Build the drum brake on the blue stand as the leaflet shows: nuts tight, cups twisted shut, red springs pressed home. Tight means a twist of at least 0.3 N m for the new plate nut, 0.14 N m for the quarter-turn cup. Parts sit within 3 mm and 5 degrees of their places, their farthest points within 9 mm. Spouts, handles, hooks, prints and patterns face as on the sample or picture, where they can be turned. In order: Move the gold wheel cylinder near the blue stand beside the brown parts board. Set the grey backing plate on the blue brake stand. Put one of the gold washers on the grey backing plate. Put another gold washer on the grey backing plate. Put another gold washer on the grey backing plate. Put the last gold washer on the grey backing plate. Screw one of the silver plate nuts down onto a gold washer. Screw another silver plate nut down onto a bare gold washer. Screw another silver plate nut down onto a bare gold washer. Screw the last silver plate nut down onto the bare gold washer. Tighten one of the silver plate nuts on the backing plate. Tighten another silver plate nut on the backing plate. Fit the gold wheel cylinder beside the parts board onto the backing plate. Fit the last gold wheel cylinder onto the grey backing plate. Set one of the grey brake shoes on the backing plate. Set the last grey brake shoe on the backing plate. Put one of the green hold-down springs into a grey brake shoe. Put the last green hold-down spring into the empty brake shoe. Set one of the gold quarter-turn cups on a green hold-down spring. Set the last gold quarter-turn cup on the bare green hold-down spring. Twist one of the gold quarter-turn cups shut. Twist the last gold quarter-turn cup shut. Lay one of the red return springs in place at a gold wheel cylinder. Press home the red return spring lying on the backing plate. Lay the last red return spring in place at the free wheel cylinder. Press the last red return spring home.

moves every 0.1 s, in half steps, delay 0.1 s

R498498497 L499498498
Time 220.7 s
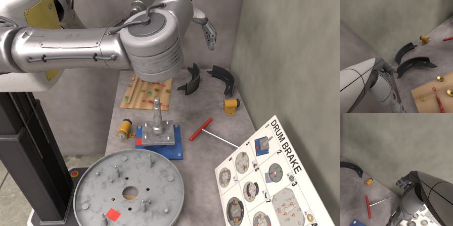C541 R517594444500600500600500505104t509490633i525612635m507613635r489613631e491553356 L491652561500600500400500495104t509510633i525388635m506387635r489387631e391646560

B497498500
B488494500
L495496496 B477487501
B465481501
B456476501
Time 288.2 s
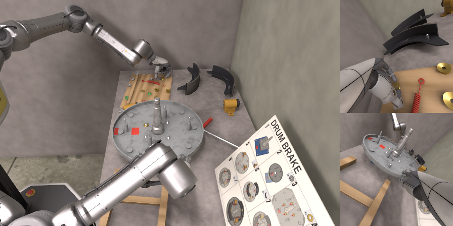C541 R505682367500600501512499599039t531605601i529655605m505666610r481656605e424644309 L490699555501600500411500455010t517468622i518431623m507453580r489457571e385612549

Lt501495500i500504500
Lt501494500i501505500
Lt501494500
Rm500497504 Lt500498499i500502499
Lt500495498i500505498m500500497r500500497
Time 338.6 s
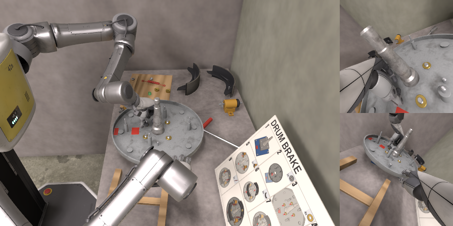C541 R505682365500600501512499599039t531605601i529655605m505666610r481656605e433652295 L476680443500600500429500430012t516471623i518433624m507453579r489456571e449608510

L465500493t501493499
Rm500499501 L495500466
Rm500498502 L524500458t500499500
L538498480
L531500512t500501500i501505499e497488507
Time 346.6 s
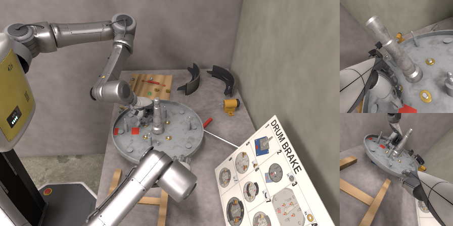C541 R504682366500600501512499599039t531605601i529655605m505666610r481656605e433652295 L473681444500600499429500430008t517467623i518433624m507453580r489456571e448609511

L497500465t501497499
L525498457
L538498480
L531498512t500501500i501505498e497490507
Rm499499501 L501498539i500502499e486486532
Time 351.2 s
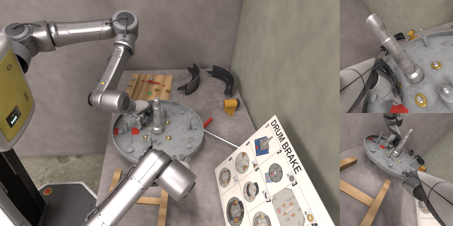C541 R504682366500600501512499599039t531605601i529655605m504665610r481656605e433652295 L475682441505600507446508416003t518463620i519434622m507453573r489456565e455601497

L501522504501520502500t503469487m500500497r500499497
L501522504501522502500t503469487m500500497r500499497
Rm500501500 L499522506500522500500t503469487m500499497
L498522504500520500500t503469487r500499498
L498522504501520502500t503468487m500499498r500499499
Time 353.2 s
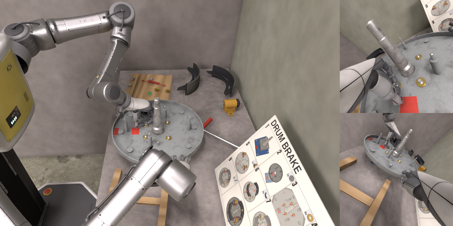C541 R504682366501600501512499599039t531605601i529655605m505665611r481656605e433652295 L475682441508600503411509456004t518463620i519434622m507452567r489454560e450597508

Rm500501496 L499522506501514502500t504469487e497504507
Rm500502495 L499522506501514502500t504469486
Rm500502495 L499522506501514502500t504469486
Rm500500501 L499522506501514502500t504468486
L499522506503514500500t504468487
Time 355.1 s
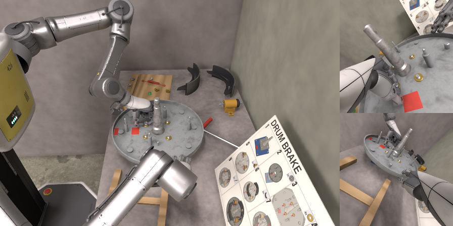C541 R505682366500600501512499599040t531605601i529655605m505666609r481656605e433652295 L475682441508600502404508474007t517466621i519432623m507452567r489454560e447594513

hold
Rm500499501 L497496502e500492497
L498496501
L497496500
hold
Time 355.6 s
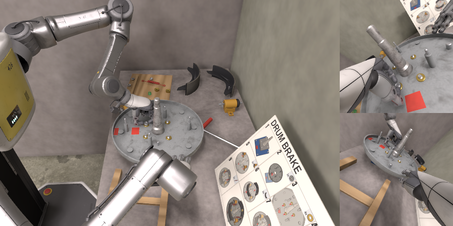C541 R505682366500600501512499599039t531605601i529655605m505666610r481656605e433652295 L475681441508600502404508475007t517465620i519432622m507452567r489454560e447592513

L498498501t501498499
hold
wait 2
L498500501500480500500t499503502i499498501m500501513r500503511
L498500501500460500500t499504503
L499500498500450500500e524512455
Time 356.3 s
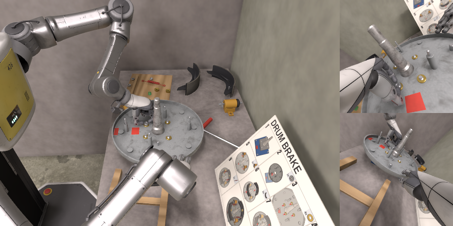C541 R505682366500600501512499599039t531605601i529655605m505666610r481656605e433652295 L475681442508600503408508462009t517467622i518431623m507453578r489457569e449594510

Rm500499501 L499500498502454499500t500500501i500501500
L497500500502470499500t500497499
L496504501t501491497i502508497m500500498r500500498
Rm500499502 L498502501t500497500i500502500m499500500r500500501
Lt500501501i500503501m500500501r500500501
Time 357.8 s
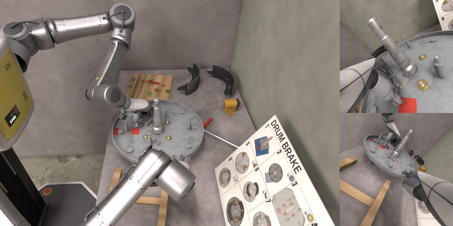C541 R504682366501600501512498599038t531605601i529655605m505664612r481656605e433652295 L475683441508600504416509447003t518463619i519434621m507453570r489455563e451597505

Rm500502496 L502530503501512502500t503468487m500499497
Rm500502495 L502530503502512503500t503468488i506530483r500499498e500508500
L501530502502512503500t503468488r500499499
Rm500501496 L501530502501514502500t503468487m500499499r500499499
Rm500501500 L502530503501514502500t504468487
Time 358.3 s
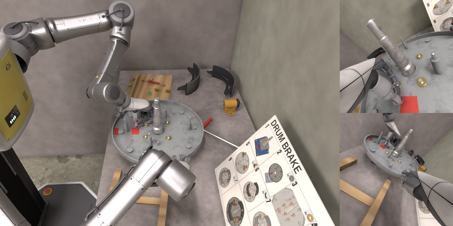C541 R504682366500600501512499599040t531605601i529655605m505666607r481656605e433652295 L475683441508600503411509455004t518463619i519434621m507451568r489454560e450596507

Rm500498504 L501530504503514500500t504468487
Rm500499503 L501530504504514502500t504468487
L502530503504514502500t504468487
L502530503501514502500t504468487
L502530503501514502500t504468487
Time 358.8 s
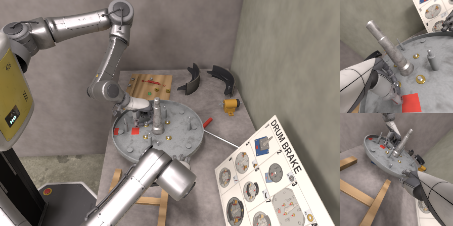C541 R504682366501600501512499599039t531605601i529655605m505666610r481656605e433652295 L475683441509600502407509464005t518463619i519433621m507451567r489454560e449595510

L501530504504514502500t504468487
L501530504504514502500t504468487
L502530503503514500500t504468487
Rm500499501 L502530503501514502500t504468487
Rm500500499 Lt504468487
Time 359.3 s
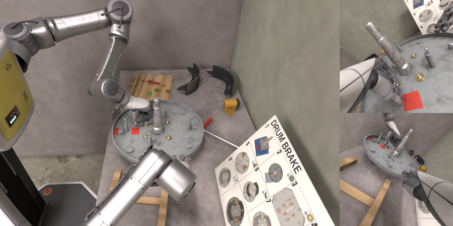C541 R504682366500600501512499599039t531605601i529655605m505666610r481656605e433652295 L475683441509600501404509473005t518463619i519433621m507451567r489454560e448595512

Rm500499500 L502530503504506502500t504468487
Lt504468487e506512488
Lt504468487
Lt504468487
Lt504468487
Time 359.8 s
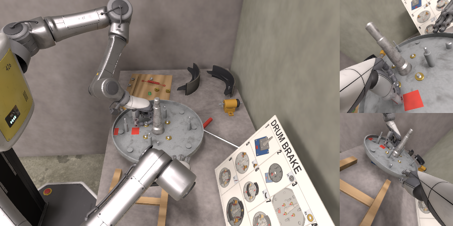C541 R504682366500600501512499599039t531605601i529655605m505665610r481656605e433652295 L475683441509600501404509473005t518463619i519433621m507451567r489454560e448594512

L502528503t503475491i505525488
L502512503t501491498i502509497
L501496504t500501500i500500501
Rm500499501 L500492503t500500499
Rm499499502 L498492501t500499499i500500499
Li500500499
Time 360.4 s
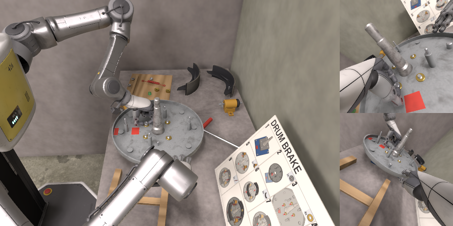C541 R505682366500600501512499599039t531605601i529655605m505666610r481656605e433652295 L476682441508600502404509474008t517466620i519433622m507451567r489454560e447593512

L496496501500502500500
Rm499500501 L497496502t499502502i500499501m500502512r500503511
Lt499499501i500503500m500502510r500503509
Rm500501499 L498498501t499500501i500502500m500501505r500501504
Rm500498502 Lt499503502i499497502m500500502r500500503
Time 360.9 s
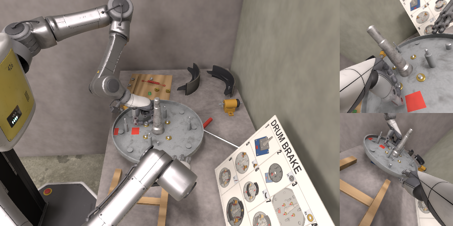C541 R505682366500600501512499599039t531605601i529655605m504666610r481656605e433652295 L475681442508600502404508475006t517466621i519434622m507453577r489456568e447592513

Rm500497503 Lm500500502
Rm500498501
Rm500500499 Lt500501500m500500502
Lm500500502
Rm500499501 L498500501500496500500t500499500
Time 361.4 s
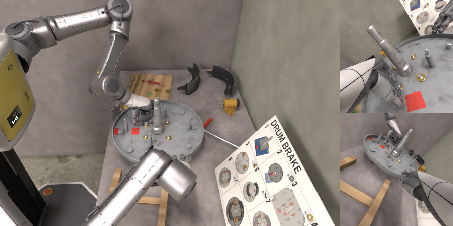C541 R505682366500600501512499599039t531605601i529655605m504666609r481656605e433652295 L475681442508600502404508475011t516469622i518430624m507453579r489457571e447592513

L499500498500482500500e512500479
Rm500498502 L499498498500466500500i500501500
Rm501498502 L499498496500458500500
Rm501498502 L499500498502460499500t500498500i500502500
Rm501498503 L500502500502474499500t500497499i500503499
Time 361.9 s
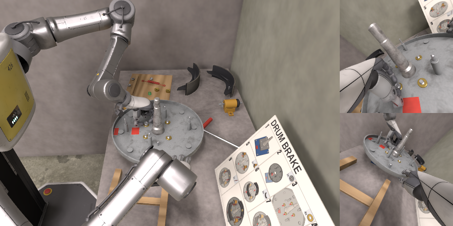C541 R505682366500600501512499599039t531605601i529655605m505665610r481656605e433652295 L475681441507600504415508448009t517467623i518431624m507453580r489457571e451594506

Rm500498503 L497504500t501491498i502508497m500500498r500500498
L497504502500498500500t500497500i500503500m500499500r500500501
Rm500500501 Lt500501501i500501501r500500501
L498500501t501489496i502511495m500500499r500500499
Lt503475489i505523486m500500497r500500497
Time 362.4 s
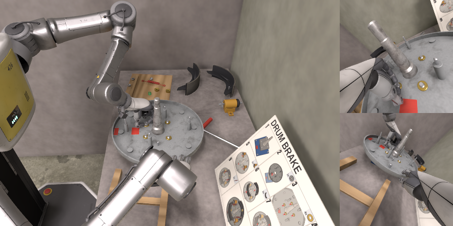C541 R505682366500600501512499599039t531605601i529655605m505666610r481656605e433652295 L475682441507600505416508446005t517464622i519434624m507453579r489456571e452595504

Rm500500499 Lt504467483i507530479m500500496r500500497
Rm500499501 L498502501t504468483m500500497r500500497
Rm500500499 L498518501t504467483m500500497r500500497e503510490
L498534501t504467483m500500497r500500497
L501536502500504500500t504467484m500500497r500499497
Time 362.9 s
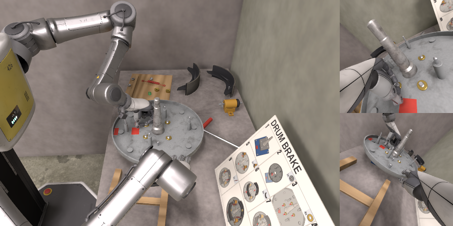C541 R504682366501600501512499599038t531605601i529655605m504664613r481656605e433652295 L475682441508600504416509446003t518463619i519434621m507453573r489456565e452595504

L501534502501510502500t504468486m500500497r500499497
Rm501502497 L502532503501512502500t504468487i507531482m500500497r500499497
Rm501502496 L502530503501512502500t503468488m500500497r500499497
Rm501502496 L502530503501512502500t503468488m500499497
Rm501502496 L502530503502512503500t503468488r500499499
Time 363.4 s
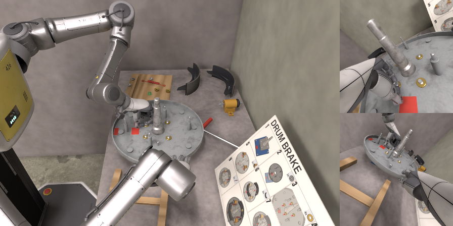C541 R504682366501600501512498599039t531605601i529655605m505664612r481656605e433652295 L475683441509600503412509453003t518463619i519433621m507452569r489455561e451595506

Rm501502495 L502530503502514503500t504468487m500499499r500499499
Rm500503494 L502530503501514502500t504468487
Rm500504493 L502530503501514502500t504468487
Rm499500500 L502530503501514502500t504468487
Rm500497504 L502530503501514502500t504468487
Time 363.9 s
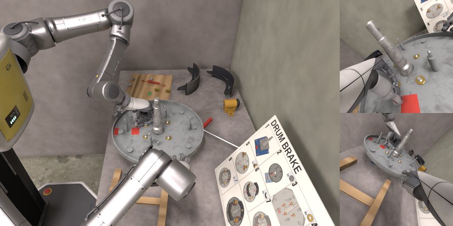C541 R504682366500600501512499599040t531605601i529655605m505667607r481656605e433652295 L475683441509600502408509463004t518463619i519433621m507452568r489454560e450595509

Rm500497504 L502530503503514500500t504468487
Rm500499502 L501530504503514500500t504468487e500512500
L501530504502514503500t504468487
L502530506501514502500t504468487
L502530506501512502500t504468487
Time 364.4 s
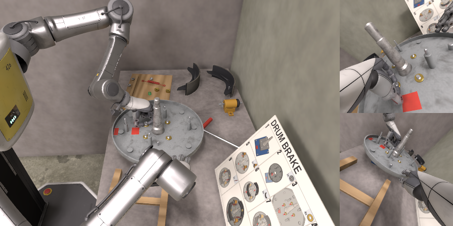C541 R504682366500600501512499599039t531605601i529655605m505666610r481656605e433652295 L475683441509600501405509471005t518463619i519433621m507452568r489454560e448593511

L502530506503508500500t504468487
Lt504468487
Lt504468487
L502532506501502502500t504468487
Lt504468487
Lt504468487
L502528506t502475491i505525488
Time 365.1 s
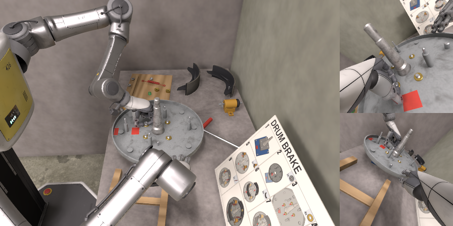C541 R504682366500600501512499599039t531605601i529655605m505666610r481656605e433652295 L475683440509600502404509474005t518463619i519433621m507452568r489454560e448593511

L502512506t501491498i502509497
L500496507t500501500i500500501
L500492507i500499500
Lt500499499
L495494504i500500499
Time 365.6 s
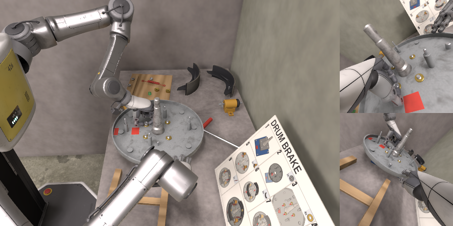C541 R505682366500600501512499599039t531605601i529655605m505666609r481656605e433652295 L476682441508600502404508475008t517466620i519433622m507452568r489454560e448592512

Rm499499501
L498496501t499502502i499499501m500501512r500503511
L500496500t499499502i500502501m500501510r500503509
Lt500496500i501505499m500500504r500500503
Rm500500501 Lt499503501i499497501m499500502r500500503
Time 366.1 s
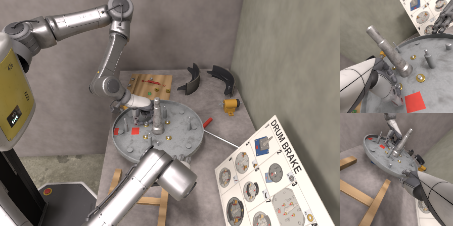C541 R505682366500600501512499599039t531605601i529655605m504666610r481656605e433652295 L476681441508600502404508475005t517465621i519435622m507453576r489456567e447591512

hold
Lt499505501i499495502m500501504
Rm500501499 Lt500501501m500500502
hold
Rm500499500 L497496502t500501500i500499500e500490497
Rm500500499 L497482507500498500500t500501500
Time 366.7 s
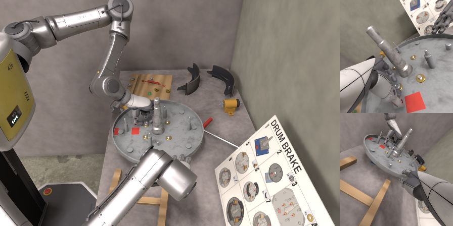C541 R505682366500600501512499599040t531605601i529655605m505667609r481656605e433652295 L475681441508600502404508475012t516469623i518429624m507453580r489457571e448591512

L497470517500494500500
Rm500499501 L496470550498484501500
L495480585498474501500e459484559
L495488612498466501500e449482569
L494494625500460503500e443482571
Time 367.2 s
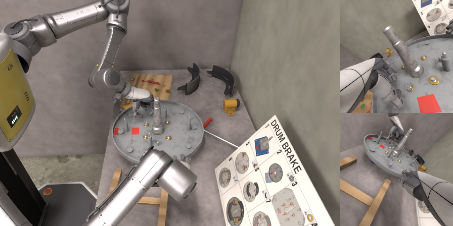C541 R505682366500600501512499599039t531605601i529655605m504666609r481656605e433652295 L475675453507600502408508462013t516470623i518428624m507453580r489457571e439585523

L494494631500458503500e435488574
L491496630500458503500e430492573
L488498630500458503500e430492563
L481502630500458503500e430492556
L474506628501456502500e432496552
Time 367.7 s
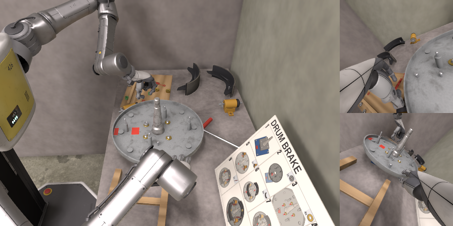C541 R505682366500600501512499599039t531605601i529655605m504666610r481656605e433652295 L472675490503600502430504429013t516470623i518428624m507453580r489457571e421582541

Rm500500501 L468510627500456500500e429500549
L462514624498458501500e427502543
L456518623498458501500e426500541
Rm500500499 L450520618500458503500e431502535
Rm501499500 L447522615500458503500e434504531
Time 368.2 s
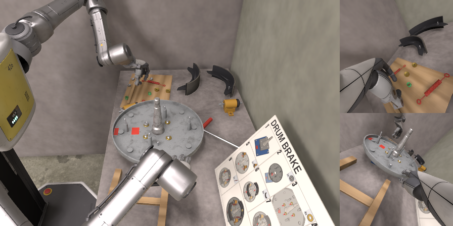C541 R505682366500600501512499599040t531605601i529655605m504666610r481656605e433652295 L463678519502600501458502409013t516470623i518428624m507453580r489457571e400582553

Rm501501499 L443526613498460501500e436504524
Rm500499501 L443526613500460500500
L448524602500464500500
Rm500500499 L456522586498470501500
Rm500500501 L470524554500480500500e479514508
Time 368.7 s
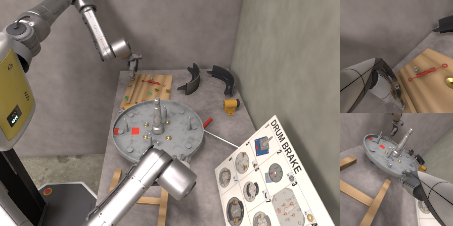C541 R505682366500600501512499599039t531605601i529655605m505666609r481656605e433652295 L449686549500600499494499400013t516470623i518428624m507453580r489457571e384583558

L486524525501490502500
L495518506
Rm500499500
L498498497502500499500
Rm499499500
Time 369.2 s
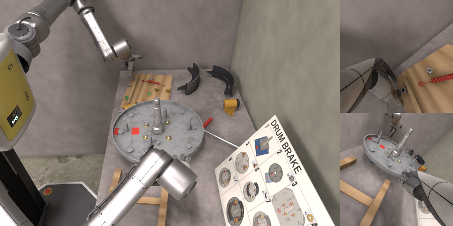C541 R505682366500600501512499599039t531605601i529655605m505666611r481656605e433652295 L447690553499600500499500400013t516470623i518428624m507453580r489457571e384585559

Rm499501499
Rm500501498
Rm500501498
hold
Rm500500499
Rm500501497 L499496496
Rm500502496
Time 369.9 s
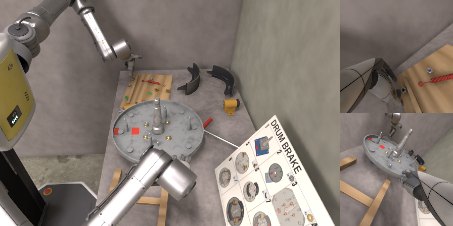C541 R505682366500600501512499599039t531605601i529655605m505665611r481656605e433652295 L447690553500600500499500400013t516470623i518428624m507453580r489457571e384585559

Rm500503494
Rm500504493 L499498498
Rm500503494
Rm500504493 L499506498
Rm500505491 L499522498
Rm500505491 L499532498
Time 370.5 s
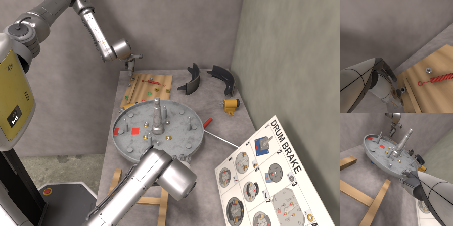C541 R505682366500600501512499599040t531605601i529655605m505668608r481656605e433652295 L447691552500600500499500400013t516470623i518428624m507453580r489457571e385586559

Rm500501498 L497534500
Rm500499501 L496532498
L496528498
Rm500499501 L498520497
L499508498
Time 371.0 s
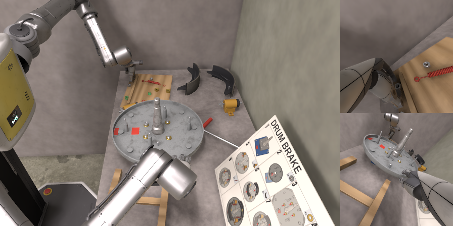C541 R505682366500600501512499599039t531605601i529655605m505666610r481656605e433652295 L447699552500600500499500400013t516470623i518428624m507453580r489457571e389589559

Rm500499500
Rm500501498
Lt501496500i500503501
Lt501495500i500504501
Rm500501497 Lt501495500
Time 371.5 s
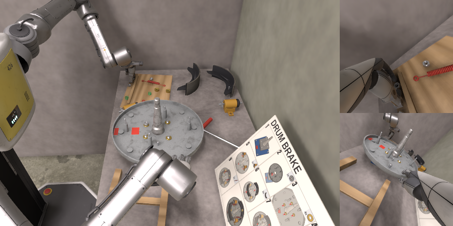C541 R505682366500600501512499599039t531605601i529655605m505665611r481656605e433652295 L447699552500600500499500400008t517466622i518430624m507453580r489457571e389590559

Rm500501497 Lt501495500i501505500
Rm500502496 Lt501495500i501505500
Rm500503495 Lt501495500i501505500
Rm500503493 Lt500498499i500502499
Rm500504492 Lt500496498i500504498m500500498r500500498
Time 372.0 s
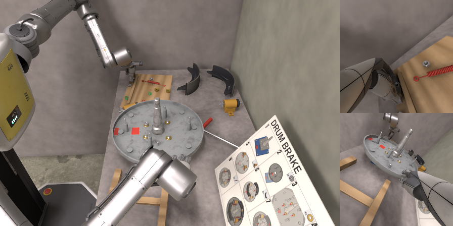C541 R505682366500600501512499599040t531605601i529655605m505667609r481656605e433652295 L447699552500600500499500400004t517463623i519432624m507453580r489457571e389590559

Rm500502495 Lt501493497i501507497m500500496r500500497
Rm500498503 Lt500493498r500500497
Rm500498504 Lt500493498m500500497r500500497
Rm500497505 Lt500493498m500500497r500500497
Lt500494498m500500497r500500497
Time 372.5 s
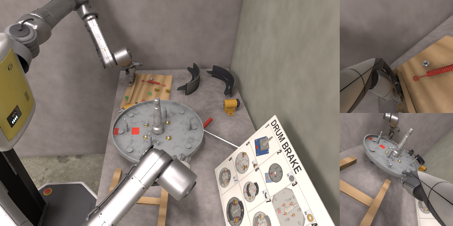C541 R505682366500600501512499599040t531605601i529655605m505667608r481656605e433652295 L447700552500600500499500400003t518462622i519433623m507453575r489457566e389590559

Lt500494498m500500497r500499497
Lt500494498m500500497r500499497
Rm500499501 L499490496
L500472493500502500500t500494498m500500497r500499497
Rm500499501 L510454476500512500500
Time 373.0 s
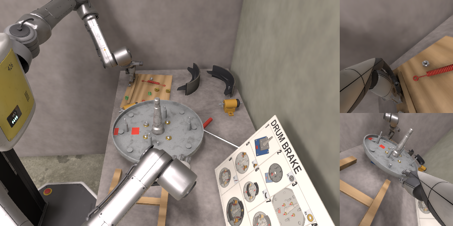C541 R505682366500600501512499599039t531605601i529655605m505666609r481656605e433652295 L447698552500600500498500400003t518462622i519433623m507453570r489455562e388589559

Rm500499502 L523446446500528500500
L536444417500542500500t500494498m500498499r500498499e519482491
L545446398500552500500
L550448389500556500500
Rm500500501 L551450386500558500500
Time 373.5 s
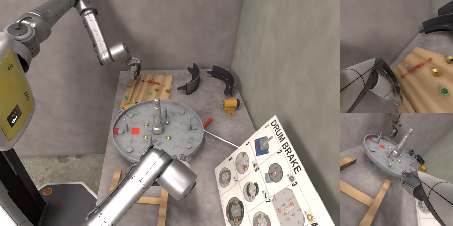C541 R505682366500600501512499599039t531605601i529655605m505666610r481656605e433652295 L457684531500600501462500407004t518462622i519433623m507451568r489453560e392585557

L551450386497558500500e545488480
Rm500498502 L551452386497558500500e548484478
Rm500499501 L551456386499558498500e553486474
Rm500495505 L551458384499560498500
Rm500500498 L553462382500560500500
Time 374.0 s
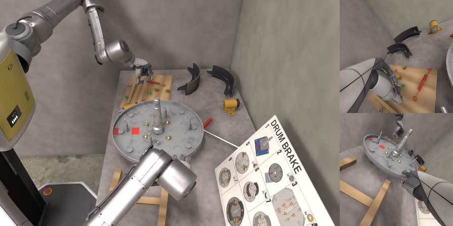C541 R505682366500600501512499599039t531605601i529655605m505664612r481656605e433652295 L471673502500600500421500439004t518462622i519433623m507451568r489453560e404582551

L553464382498560501500
Rm500502496 L555468381497562500500e561482458
Rm500501496 L555472381497562500500
L553474382499562498500
Rm499498500 L555476381497562500500
